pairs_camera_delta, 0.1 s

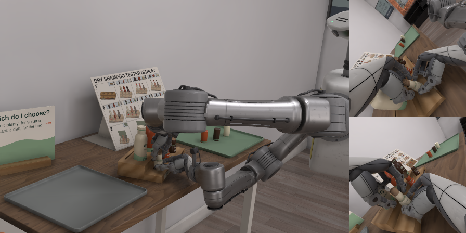R -50 166 1600, -94 12 30, 27 -25 93, 11, tips 16 32 134, 17 70 135, 7 49 68, -11 46 60. L -58 132 1592, -28 86 43, -43 29 -86, 29, tips 15 -28 134, 26 -73 135, 7 -73 135, -11 -43 71. Base. Camera 1497, 7 -96 -28

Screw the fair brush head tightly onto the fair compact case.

R: position x=+0 y=+1 z=+0 rotation rx=-0.1 ry=+0.0 rz=-0.1 grip=-11 thumb thumb_x=+1 thumb_y=+16 thumb_z=-5 index index_x=+2 index_y=-15 index_z=-4 middle middle_x=+0 middle_y=+0 middle_z=+0 ring ring_x=+0 ring_y=+0 ring_z=+0 | L: position x=+4 y=+1 z=+2 rotation rx=+2.2 ry=-15.7 rz=-4.5 grip=+1 thumb thumb_x=+0 thumb_y=+0 thumb_z=+0 index index_x=+0 index_y=+0 index_z=+0 ring ring_x=+0 ring_y=+0 ring_z=+0 | base forward=+0 left=+0 turn_left=+0.0
